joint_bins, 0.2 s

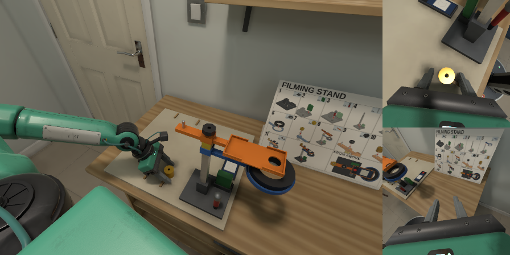R joints 61 98 -54 140 -81 40 -2, 442 -291 273, 56 56 -62, 70 -71 0, 36. L joints 83 92 -114 131 -96 36 -26, 391 331 30, 28 -47 -84, -87 -49 -1, 62. Torso joints 603. Base. Head 34 42. Camera 121 47 600, 61 42 -67, 56 -83 0

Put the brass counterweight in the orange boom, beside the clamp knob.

128 128 128 128 128 128 128 84 128 127 128 128 129 128 128 60 128 128 128 128 128 128
